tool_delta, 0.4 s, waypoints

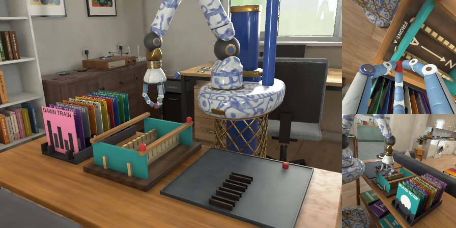R -72 323 1189, 0 100 -1, -53 0 -85, 14, tips 0 -15 146, 14 8 146, -13 8 146. Base. Camera 502, -1 30 95, 100 4 0

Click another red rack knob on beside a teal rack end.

R445501515500499500486t500511495i486492492m514492492 B500500500
